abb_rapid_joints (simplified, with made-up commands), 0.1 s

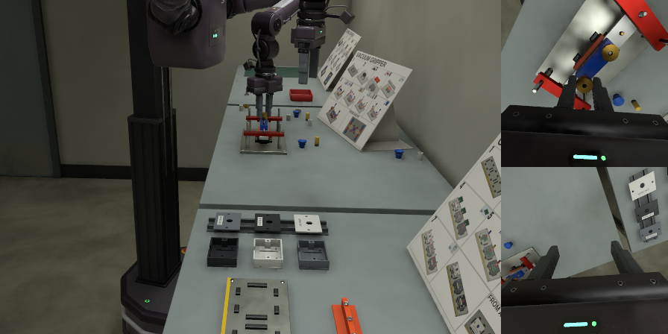R joints 147 45 -145 94 -79 35 130, 494 -350 1155, 0 0 -100, -10 -100 0, 79. L joints 100 9 -106 120 -72 1 160, 299 -15 958, 0 -1 -100, 64 77 0, 24. Torso joints 784. Base. Camera 699 -1585 1390, -25 90 -36, 96 28 2
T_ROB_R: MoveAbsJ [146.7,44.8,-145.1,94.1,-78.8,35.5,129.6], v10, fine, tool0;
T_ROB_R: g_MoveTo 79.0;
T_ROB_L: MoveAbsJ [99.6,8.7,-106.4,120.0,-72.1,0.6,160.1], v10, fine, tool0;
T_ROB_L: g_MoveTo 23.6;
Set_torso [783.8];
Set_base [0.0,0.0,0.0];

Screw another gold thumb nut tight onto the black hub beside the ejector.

T_ROB_L: MoveAbsJ [99.2,8.5,-106.8,119.5,-71.8,0.2,159.7], v20, fine, tool0;
T_ROB_L: g_MoveTo 0.9;
Set_base [0.0,-0.1,0.0];
